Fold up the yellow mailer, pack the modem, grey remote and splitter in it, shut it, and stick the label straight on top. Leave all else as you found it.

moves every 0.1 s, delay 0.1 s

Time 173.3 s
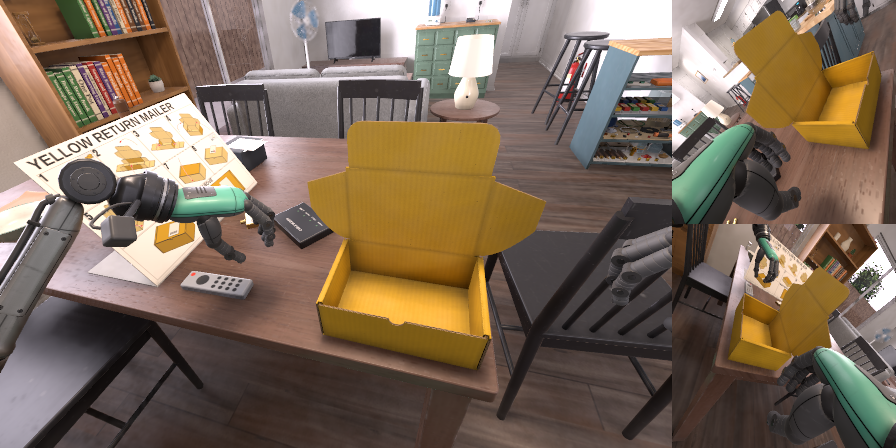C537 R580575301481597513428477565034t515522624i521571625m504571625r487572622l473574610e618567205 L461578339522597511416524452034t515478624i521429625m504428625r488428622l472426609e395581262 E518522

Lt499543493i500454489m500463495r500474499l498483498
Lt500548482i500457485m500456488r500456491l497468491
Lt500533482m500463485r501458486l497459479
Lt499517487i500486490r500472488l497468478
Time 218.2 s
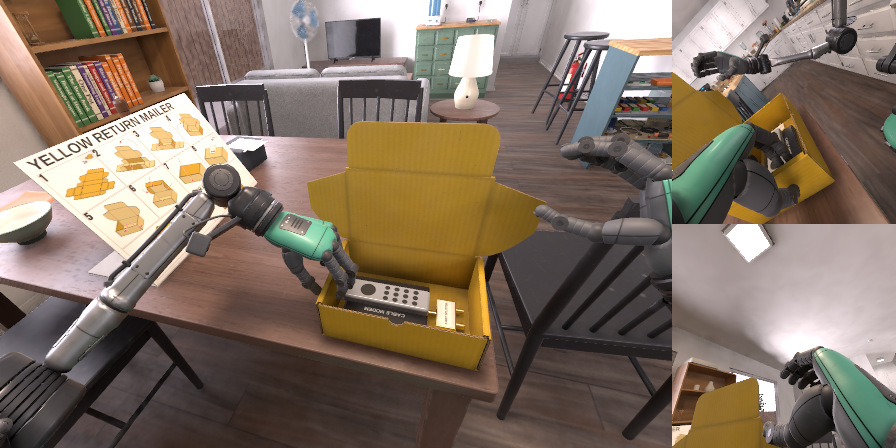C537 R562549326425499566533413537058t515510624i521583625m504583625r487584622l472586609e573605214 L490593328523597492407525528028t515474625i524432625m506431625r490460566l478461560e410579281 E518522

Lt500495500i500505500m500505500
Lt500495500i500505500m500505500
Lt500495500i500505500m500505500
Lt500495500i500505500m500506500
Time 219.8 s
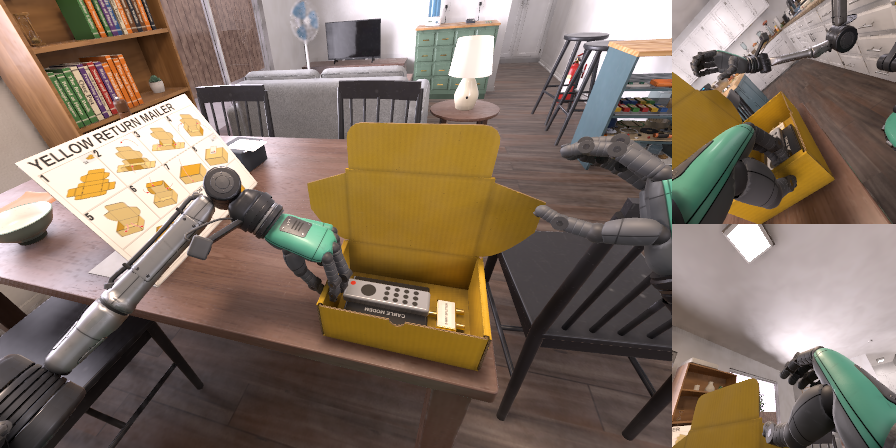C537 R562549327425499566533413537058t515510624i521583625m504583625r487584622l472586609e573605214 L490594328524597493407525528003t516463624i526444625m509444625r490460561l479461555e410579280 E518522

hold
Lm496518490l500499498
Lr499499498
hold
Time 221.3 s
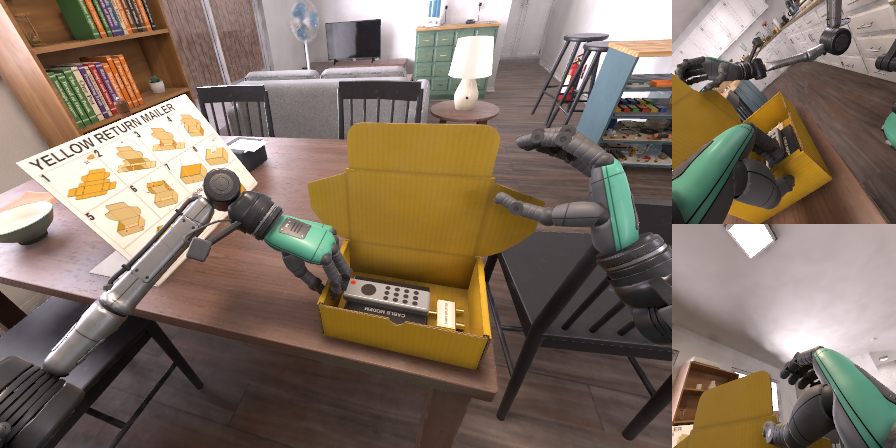C537 R554549335424499565532413537058t515510624i521583625m504583625r487584622l472586609e573604222 L490594328524597493408525529003t514461623i520443625m505443625r490457556l478459551e410580280 E518522

R490500508505500495500t500502500i500498500m500498500e493499510
R493500503509501492500t500508500i500496500m500497500r500499500e494498508
R496501500512501490500t500498500i500501500m500499500e499498507
R497501498513500489500i500501500e499497507
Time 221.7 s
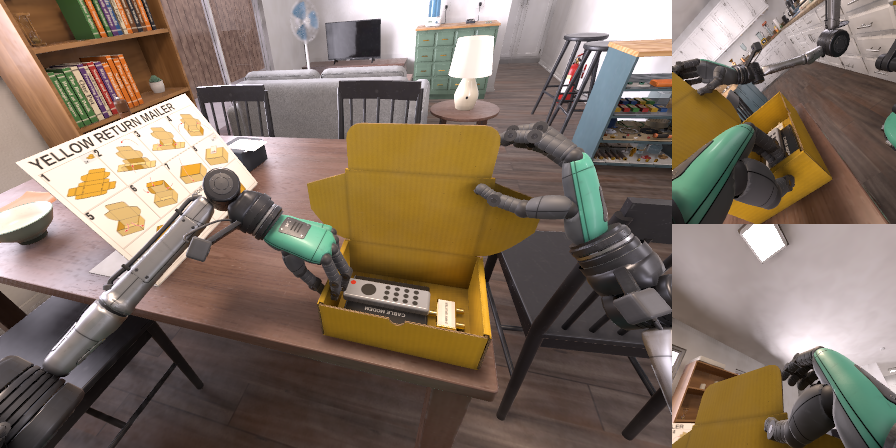C537 R548548339424499565526408530050t515515624i521580625m504581625r487582622l472583609e571603226 L490594328524597493408525529003t514461623i520443625m505443625r490457556l478459551e410580280 E518522

R497501498513500488500t499498500i500499500m500499500r500498500l500498500
R496501498514500488500
R496502498514499488500t498505500
R496502499513499488500t498513499i501494500m500497500e507495508
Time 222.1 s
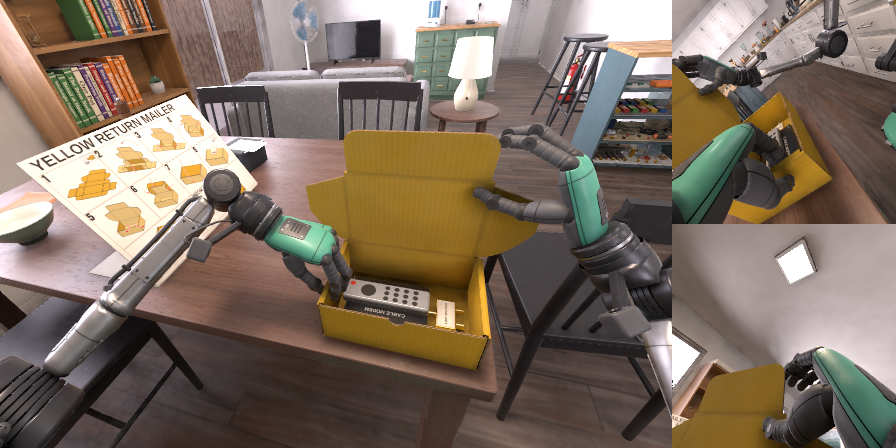C537 R547548337424499565510401510050t518514624i520580625m504579625r487580622l472582609e570602229 L490594328524597493407525529003t514461623i520443625m505443625r490457556l478459551e410580281 E518522

R496502499513500488500t497521496i501489499m500495499r500497500l500498500e513494507 L502513501
R496503499514500487500t498532491i501481497m500491498e510494507
R495504500514500487500t497525492i501481497m500492498
R495505501513500487500t495511497i501487498m500495499r500492500l500492500
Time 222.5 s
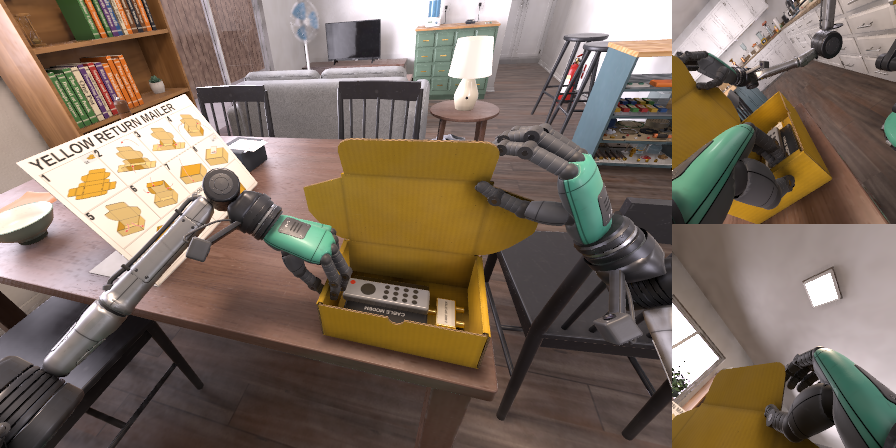C537 R545548335424499565493401490029t522530622i519576625m504574624r487578622l472580609e573600232 L490594328524597493407525529003t514461623i520443625m505443625r490457556l478459551e409580281 E518522

R496503500514500488500t494504500i501495500m500499501
R497504499514501488500t494498501i501499500m500502501r500496500l500495500
R496505500514501487500t493490502i501503501m500504501r500502500l500502500
R496505501514501487500t493484503i501505501m500504501r500504500l500504500e512492506
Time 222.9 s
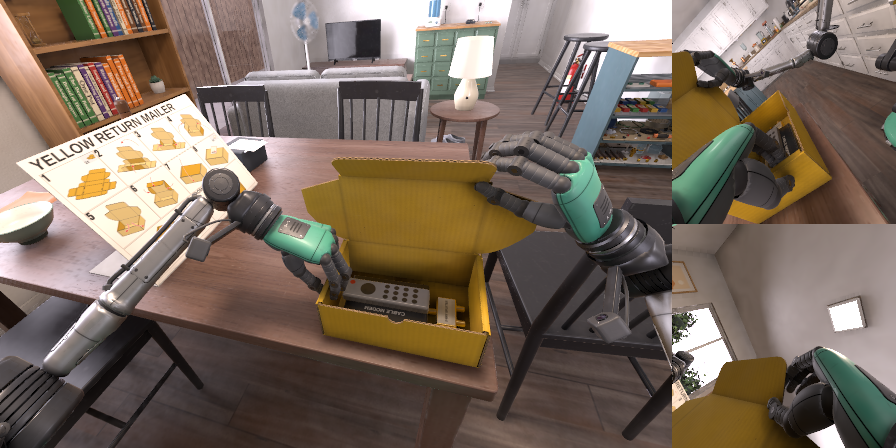C537 R544549334424498565478406472018t522536621i520569624m504569624r487571622l472573609e574597236 L490594328524597493407525529003t514461623i520443625m505443625r490457556l478459551e409580281 E518522

R496506502513501487500t493485503i501503501m500501501r500501500l500502500
R496507502513501487500t493486503i502501501
R497507502513502487500t493488502
R497507502513502487500t493488502
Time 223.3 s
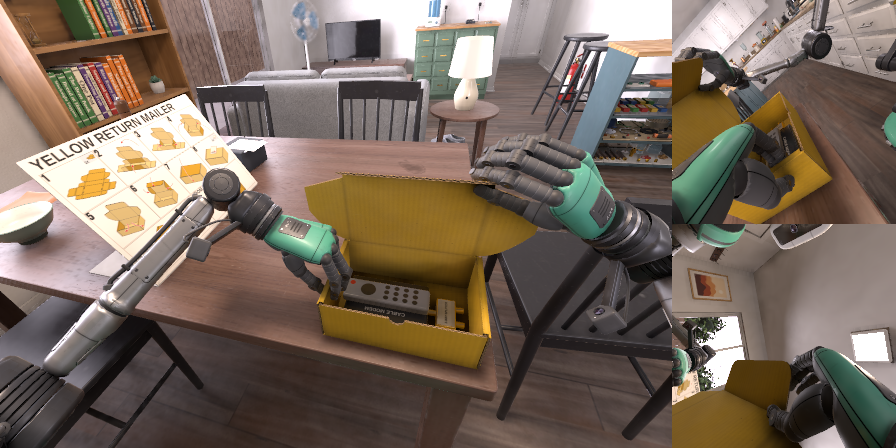C537 R543550333424499565462419455029t519528623i519573625m504573625r487573622l472576609e578594238 L490594328524597493407525529003t514461623i520443625m505443625r490457556l478459551e409580281 E518522

R498507501513503487500t494489501
R499507502513503487500t495490500i502499500
R499507502512503487500t496492500i502498500m500499500r500499500l500498500
R499508502512503487500t496494500i501497500
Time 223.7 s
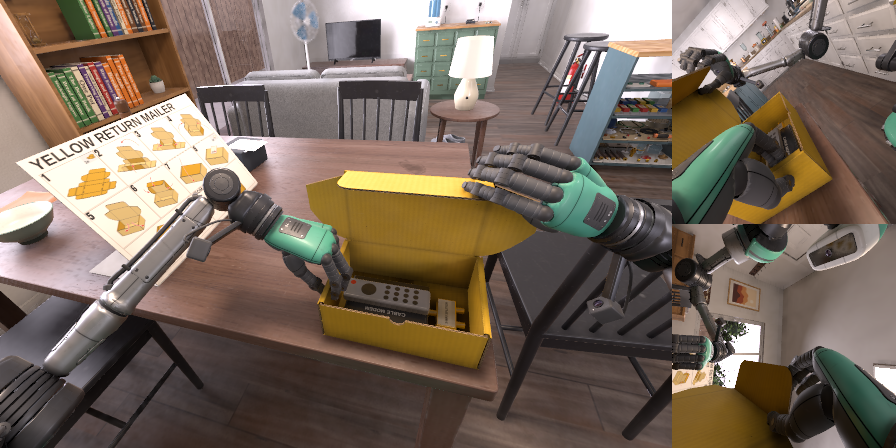C537 R542552332427499568445441440035t515521625i521572625m504572625r487572622l472575609e580592240 L490594328524597493407525529003t514461623i520443625m505443625r490457556l478459551e410580281 E518522

R499508502512503487500t498498500i500499500r500499500
R500508503512503487500t501508498i500497499m500498499r500494500l501494500e509495499
R500508503512503487500t502516497i500494499m500496499
R500510504512502486500t504528492i500487497m500493498r500498500l500498500
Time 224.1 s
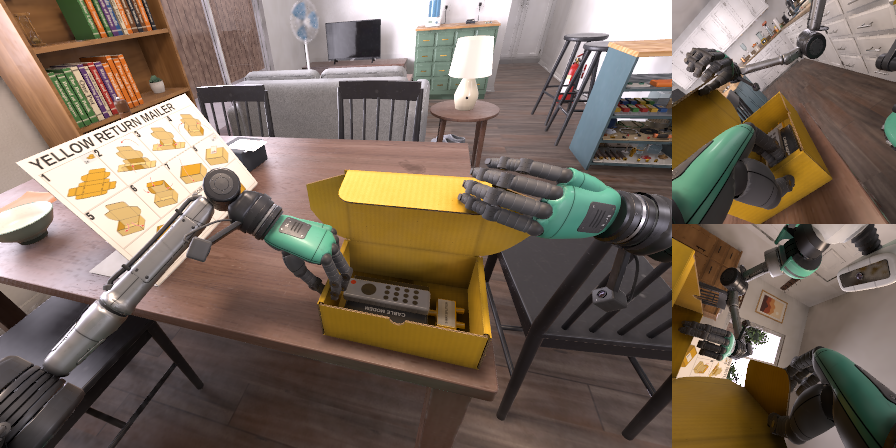C537 R541554332430499571434464434033t514522624i521570625m504571625r487570622l472572609e583591240 L490594328524597493407525529003t514461623i520443625m505443625r490457556l478459551e410580281 E518522

R501512504511501487500t504535485i499479494m501490497
R502509504506500492500t502525490i500482495r500497500l500497500
Rt498511496i500485496m500496499r500494500l500494500
Rt495499501i501489498m500501502
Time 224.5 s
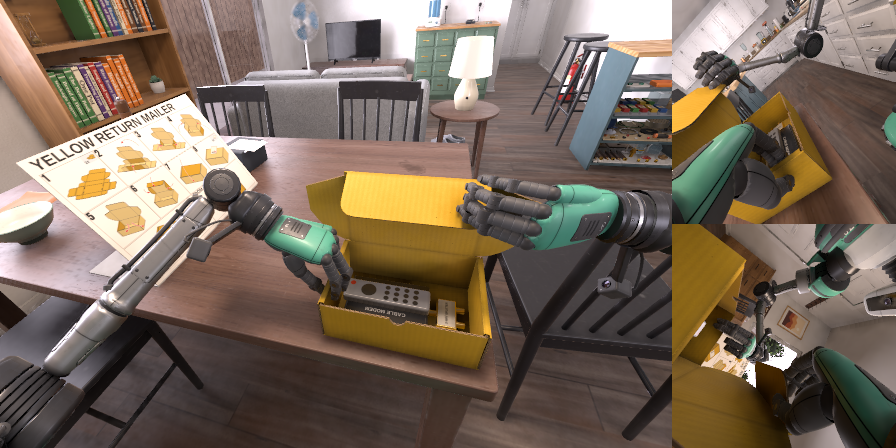C537 R541558332431499572429486431006t519543620i520567625m505561622r487567622l472569609e585589240 L490594328524597493408525529003t514461623i520443625m505443625r490457556l478459551e410580281 E518522

Rt494495502i501492498m500503502
Rt494493502i501494499m500504502
Rt494494501i501496499
Rt496495501i501498500m500502501
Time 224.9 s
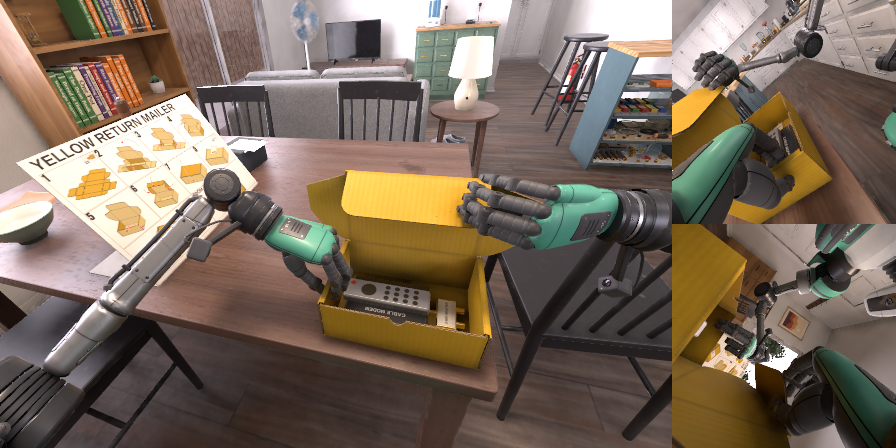C537 R541558332431500572429486431012t518537622i520566625m505563624r487562622l472564609e585589240 L490594328524597493408525529003t514461623i520443625m505443625r490457556l478459551e410580281 E518522

R502500502496501504500t500501500i500499500m500499500
R503498503491501509500t502504499i499500500
R503496503489500512500t502503499i500501499m500500499r500502500l500502500
R504496504488500513500t501501499i500501499m500502499r500503500l500503500
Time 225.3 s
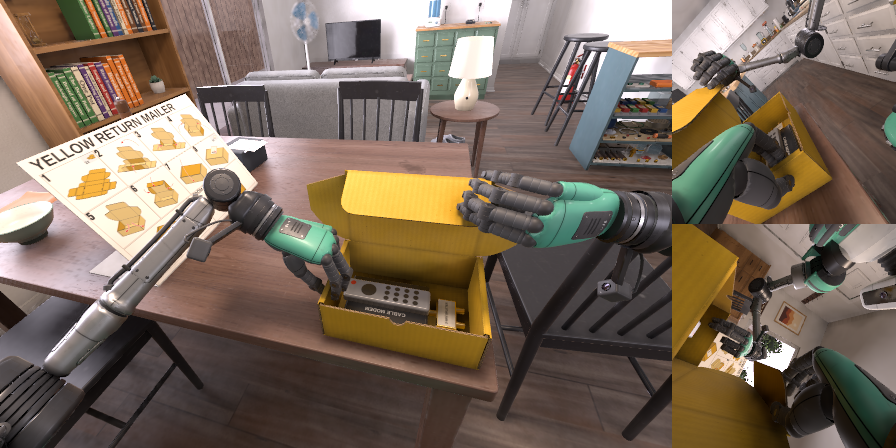C537 R542557332431500573429480432017t516533623i521567626m504564625r487562622l472564609e584590240 L490594328524597493408525529003t514461623i520443625m505443625r490457556l478459551e410580281 E518522

R504497504488500513500t501498500i500501500m500503500r500503500l500503500
R504497504488500513500t500494501i500502500m500505501r500505500l500505500
R504496504487500514500t499490502i501504500m500506501r500509500l500509500
R504496504487501514500t498490502m500505501
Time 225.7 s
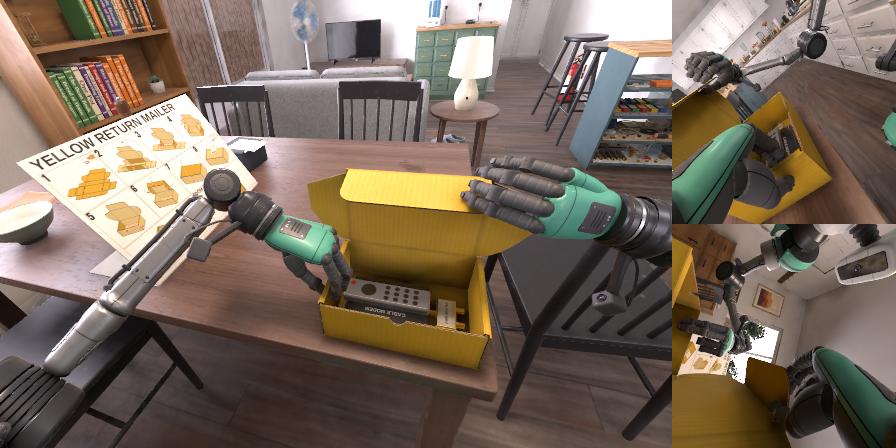C537 R543555333431499572436454439021t518533623i520572626m504566624r487566622l472567609e581592239 L490594328524597493408525529003t514461623i520443625m505443625r490457556l478459551e410580281 E518522

R505497504488501513500t498492501m500504501
R506497502489500512500e498505493
R510498497490500510500t499497500e502505490
R515498490493500508500t499497500e504507486
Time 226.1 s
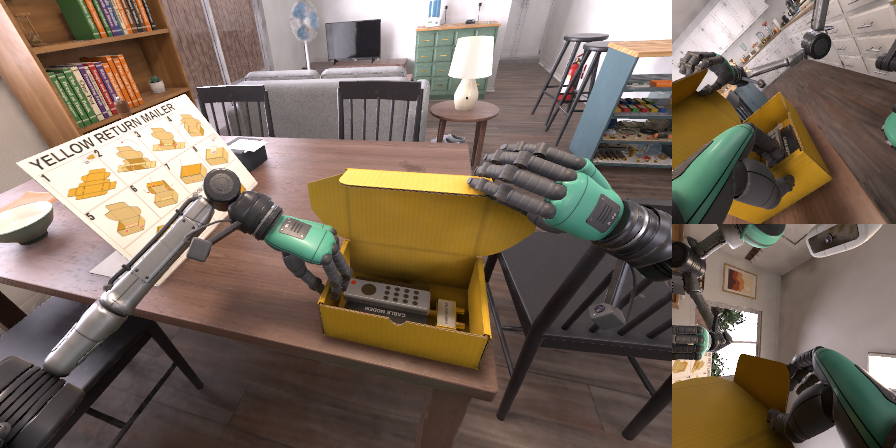C537 R545553334432499573446434449034t516524624i521576626m504572625r487573622l472575609e579594237 L490594328524597493408525529003t514461623i520443625m505443625r490457556l478459551e410580281 E518522

R520500484496500505500e506507483
R521501480498500502500m500501500e508506481
R517502486494500504500e506504483
R510503496488501507500i500499500e503504487
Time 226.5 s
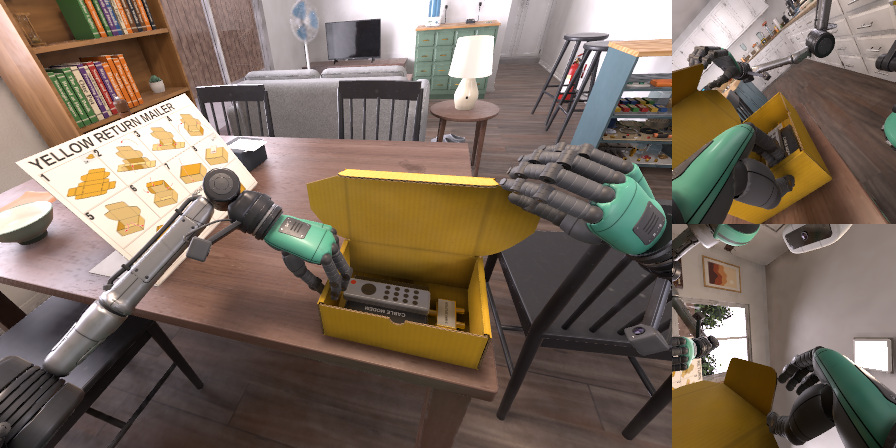C537 R551552328432500573453424455038t515521624i521575625m504572626r487573622l472575609e582597230 L490594328524597493408525529003t514461623i520443625m505443625r490457556l478459551e410580280 E518522

R507503502485501509500i500498500e501504489
R506503503485501510500e502504489
R506503503485501511500
R506504503484501510500
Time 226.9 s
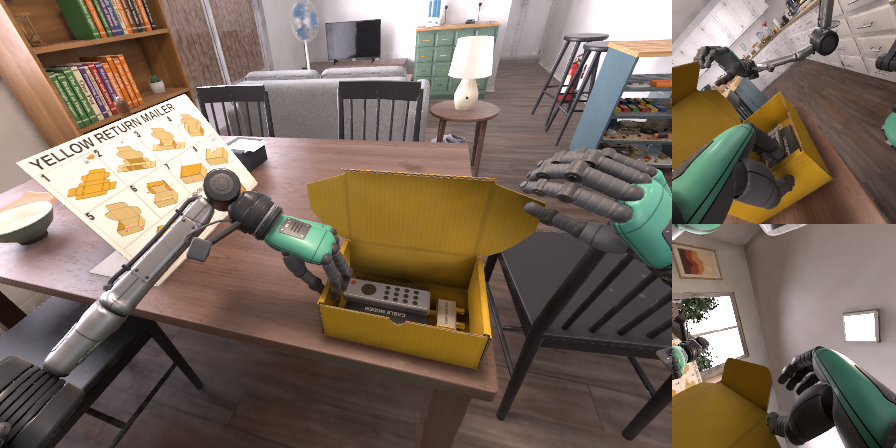C537 R556553325432506573462412472037t515521624i521574625m504573626r487573622l472575609e583599224 L490594328524597493408525529003t514461623i520443625m505443625r490457556l478459551e410580280 E518522

R506503503484501510500
R506503503484501510500
R506503503484501510500
R507503503484501510500
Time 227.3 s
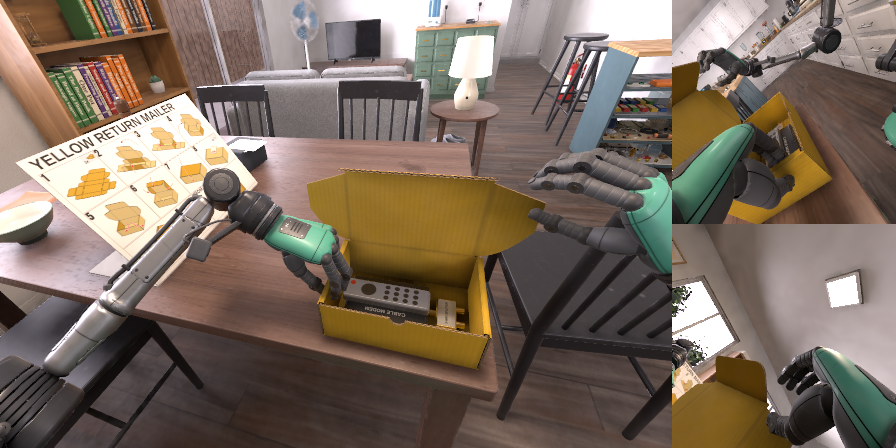C537 R559554326432513572477403495037t515521624i521573625m504573626r487573622l472575609e585600219 L490594328524597493408525529003t514461623i520443625m505443625r490457556l478459551e410580280 E518522

R507503503484502510500e512496487
R506503503484502510500e514494486
R506504503484501510500e515493488
R507504503485501509500
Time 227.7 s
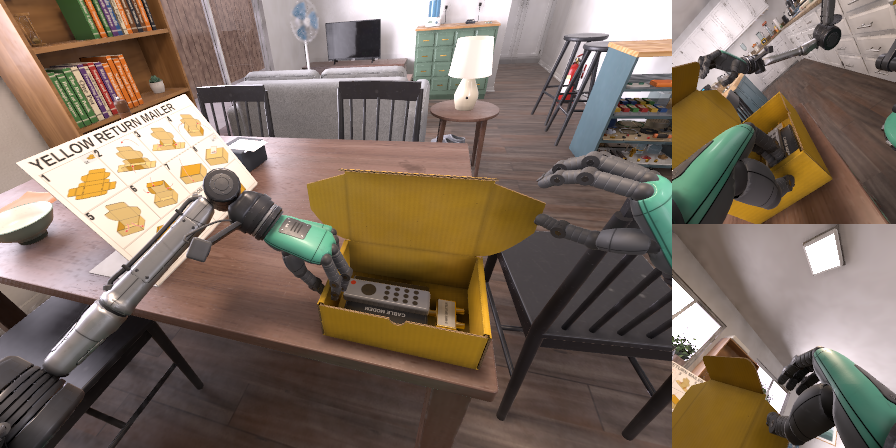C537 R561555326430520569491402520037t515521624i521573625m504573626r487573622l472575609e589598214 L490594328524597493407525529003t514461623i520443625m505443625r490457556l478459551e410580281 E518522

R506504504484501509500
R506503504484501510500
R507503503484501510500
R507503503484501510500
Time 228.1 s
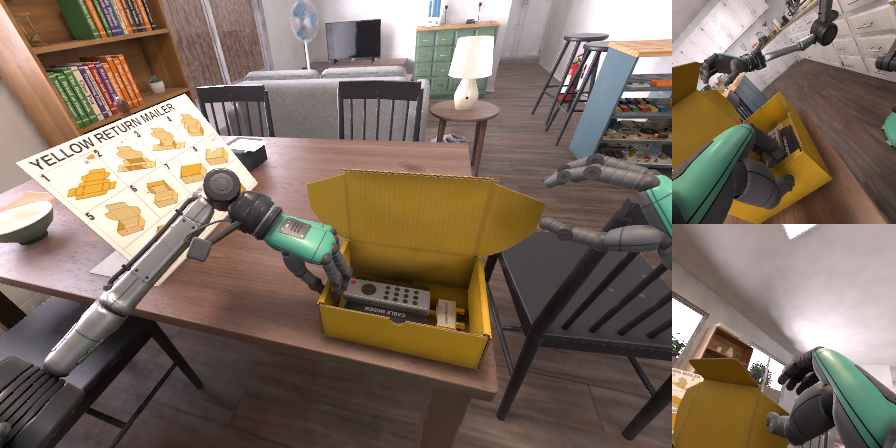C537 R564556327428526564505410542037t515521624i521573625m504573626r487573622l472575609e597594209 L490594328524597493408525529003t514461623i520443625m505443625r490457556l478459551e410580280 E518522

R507503503484501510500
R506503503484501510500e526474491
R506504504484501510500e526470492
R506504504484501509500
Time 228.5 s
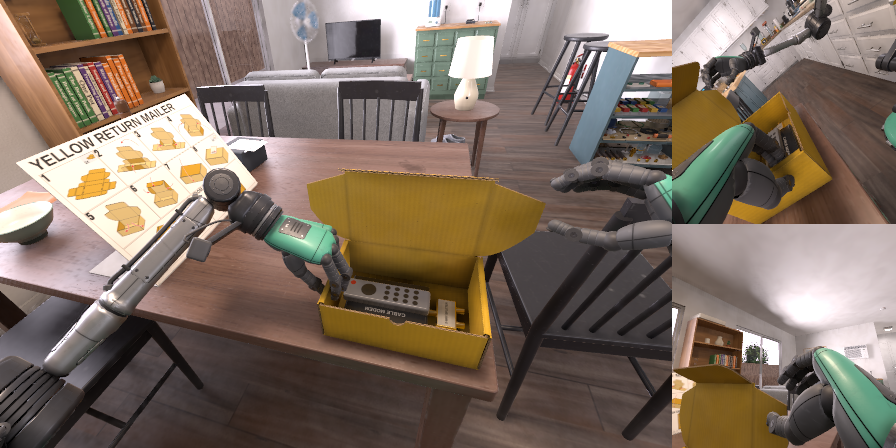C537 R566557327424529558519424562037t515521624i521573625m504573626r487573622l472575609e607585205 L490594328524597493408525529003t514461623i520443625m505443625r490457556l478459551e410580280 E518522

R507504503484501509500
R507504503484501510500
R506504504484501510500
R506504504484501510500
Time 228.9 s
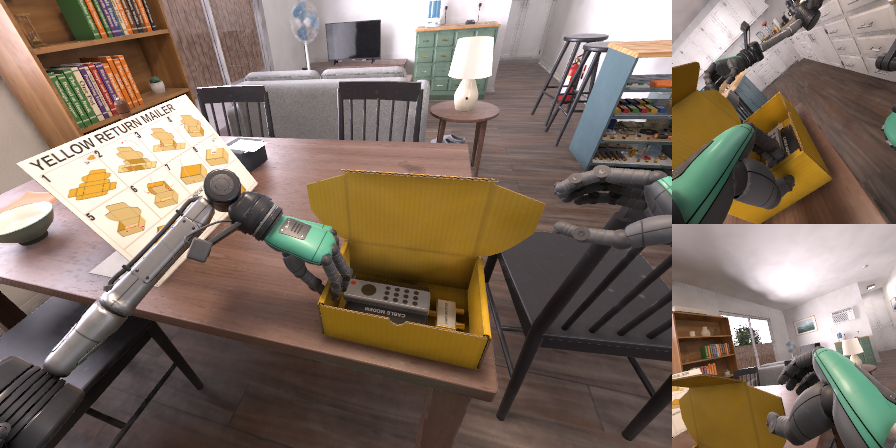C537 R569559328420531552529445578037t515521624i521573625m504573626r487573622l472575609e617571203 L490594328524597493407525529003t514461623i520443625m505443625r490457556l478459551e410580281 E518522

R507504503484501510500
R508504503484501509500
R508504503484501509500
R507504503484502510500
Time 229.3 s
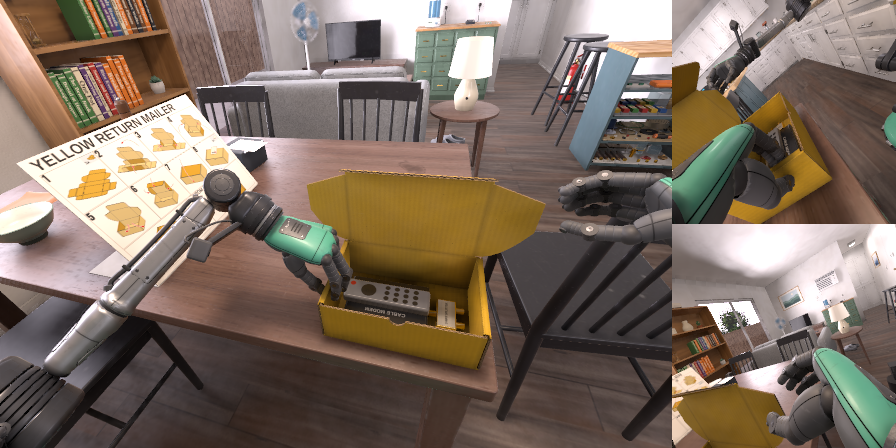C537 R571560328416531545536469588037t515521624i521573625m504573626r487573622l472575609e622557204 L490594328524597493407525529003t514461623i520443625m505443625r490457556l478459551e410580281 E518522

R507504503483502510500
R507504503484501509500
R505504503489500506500e502489503
hold
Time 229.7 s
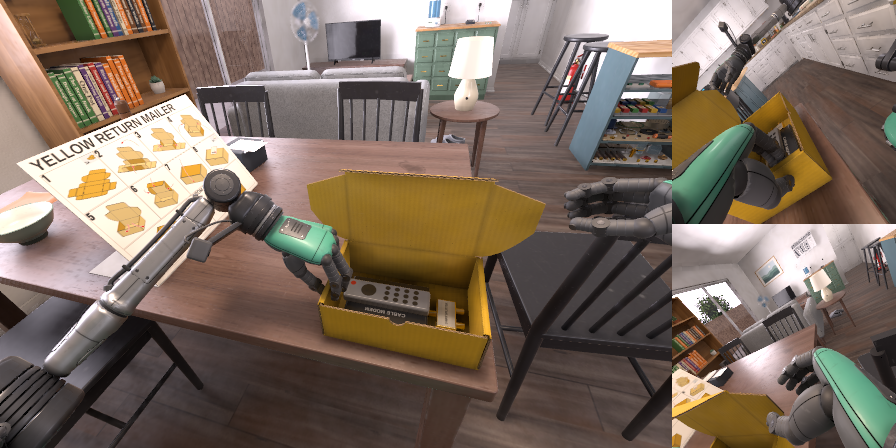C537 R574561328413529540541497591037t515521624i521573625m504573626r487573622l472575609e624547205 L490594328524597493408525529003t514461623i520443625m505443625r490457556l478459551e410580281 E518522

hold
hold
R501501502
hold
R500501502e499504500
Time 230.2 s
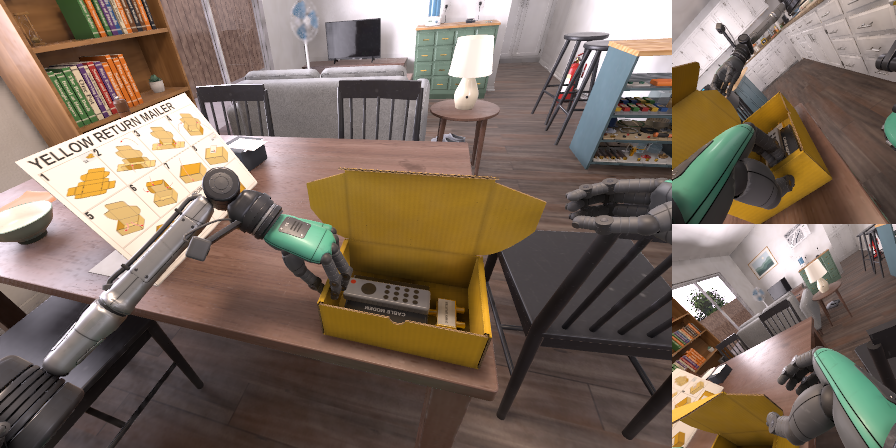C537 R574561328412528539540501591037t515521624i521573625m504573626r487573622l472575609e624545205 L490594328524597493407525529003t514461623i520443625m505443625r490457556l478459551e409580280 E518522

Re498510499
Re498514499
Re497516500
R500502502e496518500
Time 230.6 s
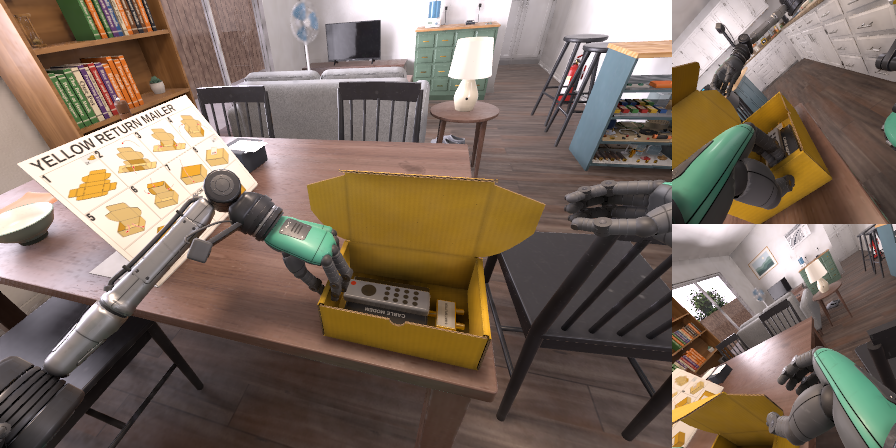C537 R574561329412528539540501591037t515521624i521573625m504573626r487573622l472575609e624549205 L490594328524597493408525529003t514461623i520443625m505443625r490457556l478459551e410580281 E518522

Re495519500
R500502502l500501500e495521501
Re493523501
Re491527502
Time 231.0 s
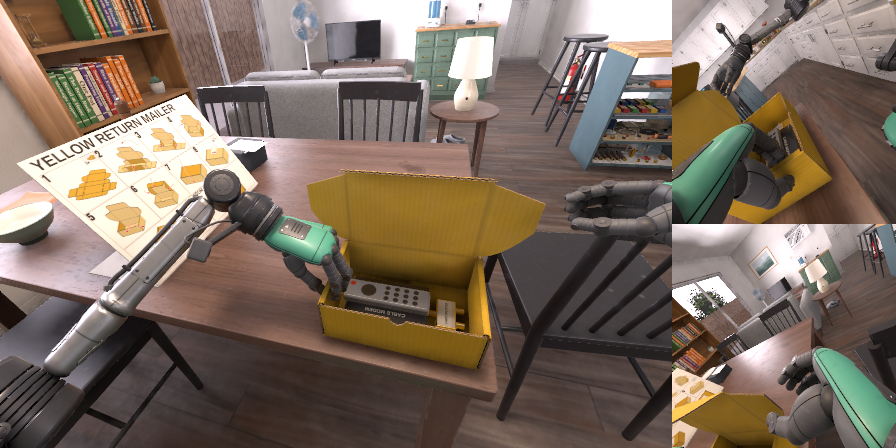C537 R574561328412528539540501591037t515521624i521573625m504573626r487573622l472575609e622558205 L490594328524597493407525529003t514461623i520443625m505443625r490457556l478459551e410580281 E518522

R500501502e488529503
Re485532505
Re481533507
Re477535509
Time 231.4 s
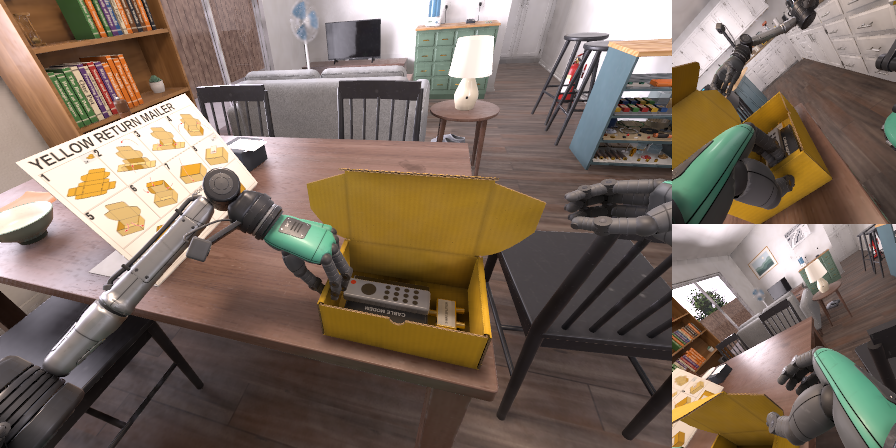C537 R574561328412528539540501591037t515521624i521573625m504573626r487573622l472576609e617570206 L490594328524597493407525529003t514461623i520443625m505443625r490457556l478459551e409580280 E518522

Re474535512
Re471535514
Re468532516
R500502502499500500500e477520512
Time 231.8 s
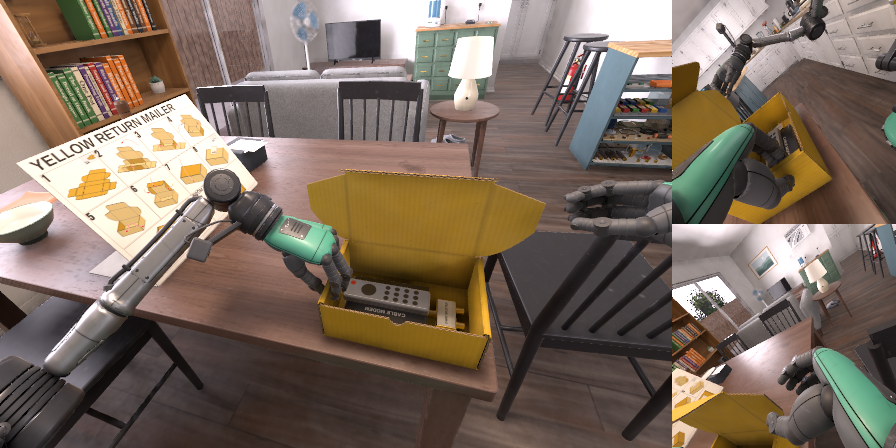C537 R574561328412528539541501591037t515521624i521573625m504573626r487573622l472576609e606585211 L490594328524597493407525529003t514461623i520443625m505443625r490457556l478459551e410580281 E518522

R500502502
hold
hold
R494503507499500501500t500503500i500496500m500496500r500496500l500497500
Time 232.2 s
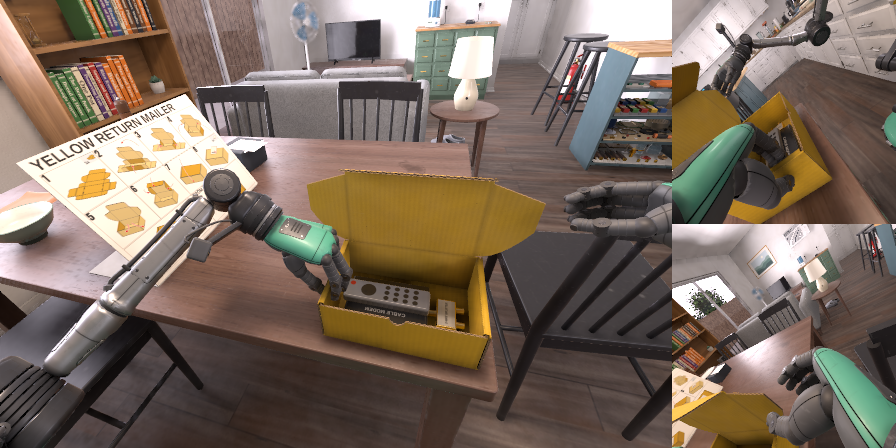C537 R574562328412528539541501591037t515521624i521573625m504573626r487573622l472576609e600590214 L490594328524597493407525529003t514461623i520443625m505443625r490457556l478459551e410580281 E518522

R487506512498500502500t500505500i500495500m500494500r500495500l500495500
R482507513i500495500r500495500
R480507512499500500500t500504500i500495500m500496500r500496500l501495500
R480508511t500499500i500499500m500499500
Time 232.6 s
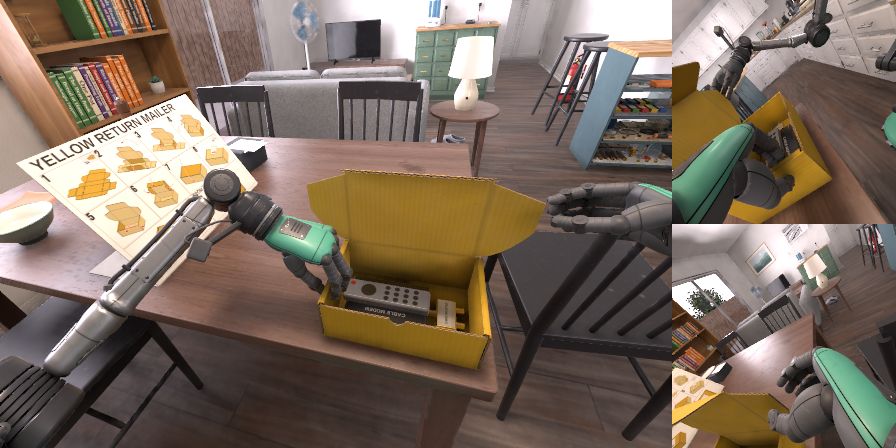C537 R569563332412528538540503591028t515525624i521569625m504568626r487569622l472572609e598591216 L490594328524597493408525529003t514461623i520443625m505443625r490457556l478459551e410580280 E518522

R482507510t500506499i500496499m500497499r500494500l500493500
R489505506500501501500t500501500i500497500m500497500r500498500l500498500
R496502502500502500500t500504500i500495500m500495500r500495500l500495500
R500502501499503500500m500495500r500495500l500495500
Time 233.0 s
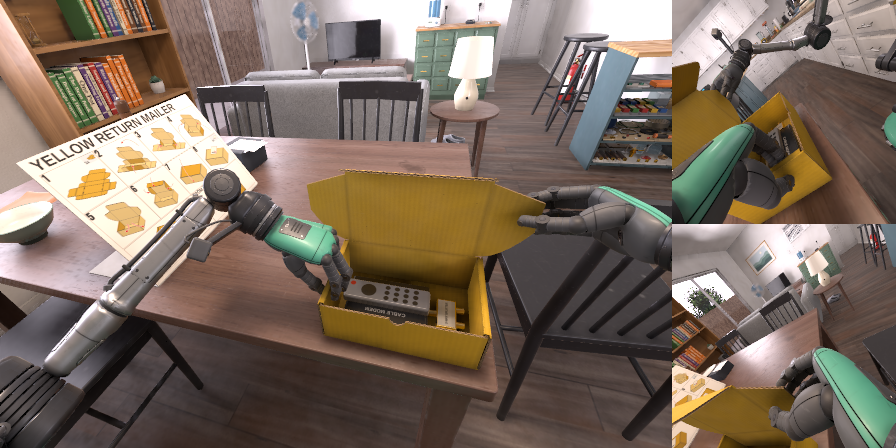C537 R562565335412528538540504591022t515528624i521565625m504565625r487564622l472566609e596593219 L490594328524597493408525529003t514461623i520443625m505443625r490457556l478459551e410580280 E518522

R500502501499503500500t500504500i500495500m500495500r500495500l500495500
R500501501500503500500t499504500i500495500m500495500r500494500l500494500
R500501501500503500500i500495500m500495500r500494500l500494500
R499502499499507501500t500504500i500495500m500495500r500500499l500494500
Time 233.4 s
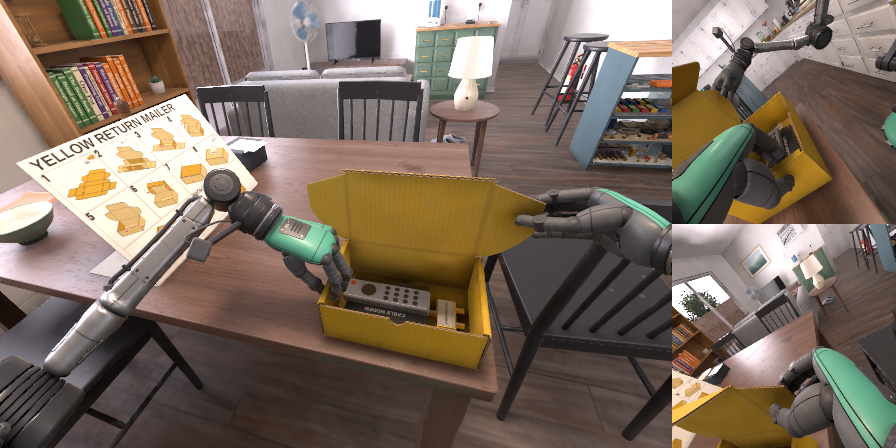C537 R561566335414528542545504589012t515532624i521559625m504559625r487558622l472560609e595593218 L490594328524597493408525529003t514461623i520443625m505443625r490457556l478459551e410580281 E518522

R498502497498512501500t500504500i500495500m500495500l500495500
R497501497497514501500t500504500i500495500m500495500
R497501497497514501500t500504501i500496500m500500499
R495501497497513501500t500502499i500498499m500498498l501498500
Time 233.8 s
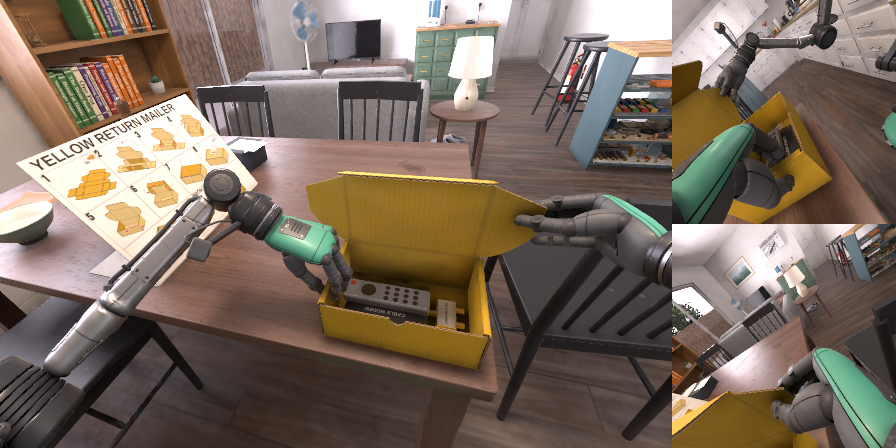C537 R561566333421528554558506581002t515536624i521553626m504554626r487559621l472553610e592596215 L490594328524597493408525529003t514461623i520443625m505443625r490457556l478459551e410580281 E518522

R493501496497511501500t502512495i499494497m500495497r501499500l501496500
R493500496497510501500t503522490i499489494m500491496r501497499
R492500496497510500500t504525489i499487494m500490496r501496498
R491500497497510500500m501489495r500495498
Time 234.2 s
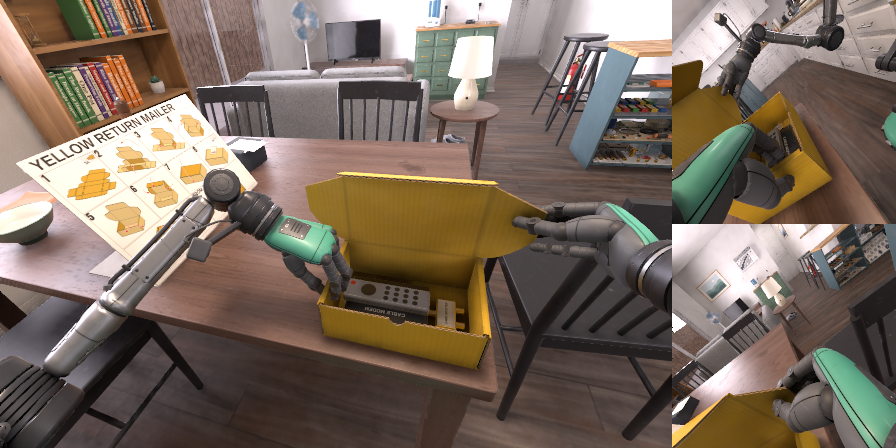C537 R559566331431530566571510569000t514539623i521551625m504555626r488560622l473550610e584601215 L490594328524597493407525529003t514461623i520443625m505443625r490457556l478459551e409580280 E518522

R489500498497510501500
R488500498497510501500r500497499
R487500499497510500500r500497499
R487501500498510500500 L502513501
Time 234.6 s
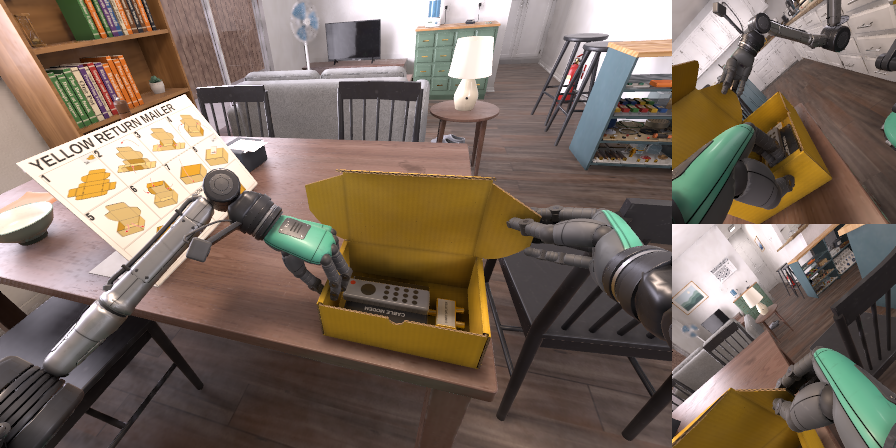C537 R556565330443532575581513557000t515540623i522551625m505554625r487558621l473549609e577604217 L490594328524597493407525529003t514461623i520443625m505443625r490457556l478459551e409580281 E518522

R486501501498509500500e485503508
R485502501498509499500e494500509
R486502502499509499500e499498510
R487503503499508500500e499498511
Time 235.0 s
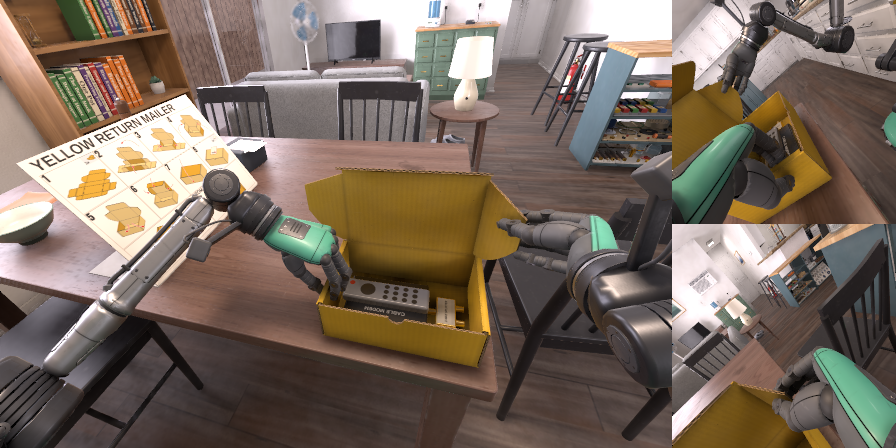C537 R553564329455534583589513543000t515539623i522551625m505553625r487556620l473548609e571605220 L490594329524597493407525529003t514461623i520443625m505443625r490457556l478459551e409580281 E518522

R487503505499508500500i497486493m499492496e497497513
R487503505499507499500e496497513
R488502505499505499500t502518492i500489495m500494497e497497512
R493503504499499500500t502506498i504495499m501497499e504498504
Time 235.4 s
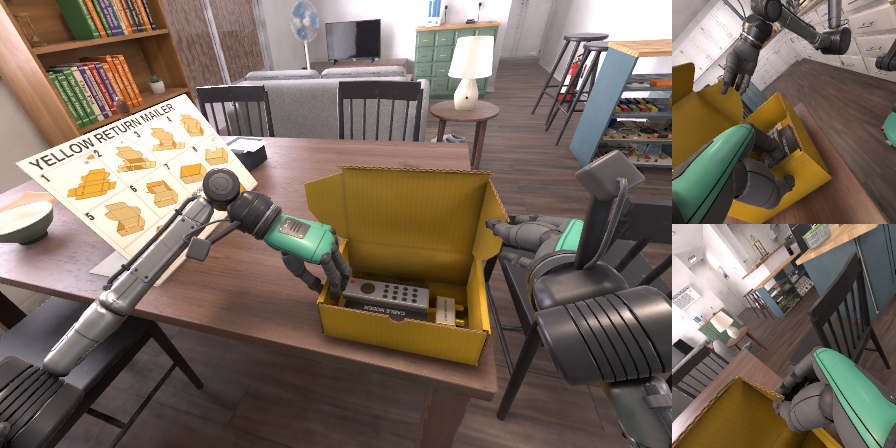C537 R549564329468534588595512530000t514539623i517552625m503553625r487555620l473549609e570604224 L490594328524597493407525528003t514461623i520443625m505443625r490457556l478459551e409580281 E518522

R500503503499492501500t502499500i503499500m501499500r500501500
R505503502499488501500t500499500i501500500m501501500r500502500l500502500
R506503502500487501500m501500500r500501500l500501500
R506502502501486501500t500500499i501500500m501500500r500501500l500502500
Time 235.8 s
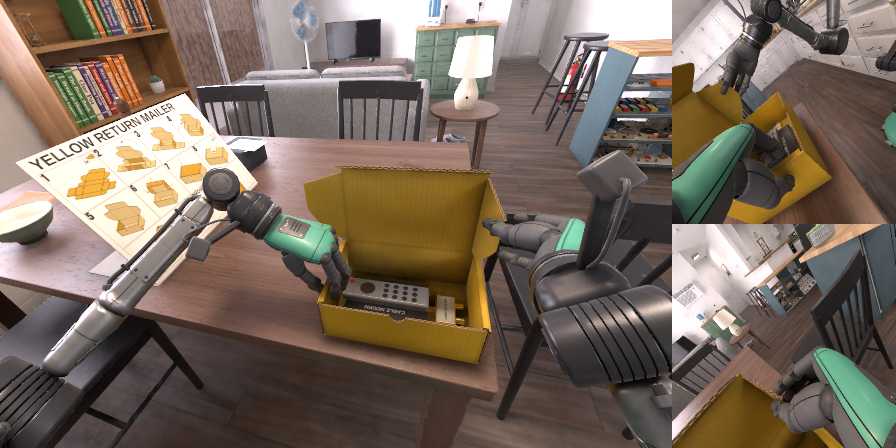C537 R549564329462534586593513535002t516537624i521554626m504555625r487556620l473549609e574603223 L490594328524597493407525528003t514461623i520443625m505443625r490457556l478459551e409580280 E518522

R507502502501485500500t500497500i500502499m501503499r500504500l500504500
R508502502502485500500t500489501i500514500m500511500r500511501l499517501
R509503500503486500500t500495501i499506499m499506500r500505501l499510500
R512505494505486499500t500494500i499510498m499508500r500507501l500509500e528490472
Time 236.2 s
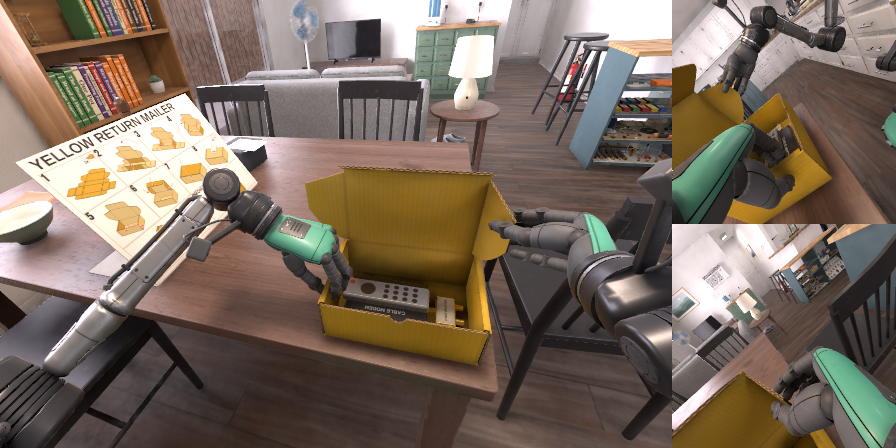C537 R551565328447532578584512552007t515535624i522557626m505557625r487559620l473553609e582601217 L490594328524597493407525528003t514461623i520443625m505443625r490457556l478459551e409580280 E518522

R514505487506487498500t500492500i499508499m499510499r500510501l501510499
R516504482505490498500t500486500i500513500m499515498r500516501l500513500
R516503481503492499500i500510501m500512500l500513500
R517503481502493500500m500506501r500506500l500510500
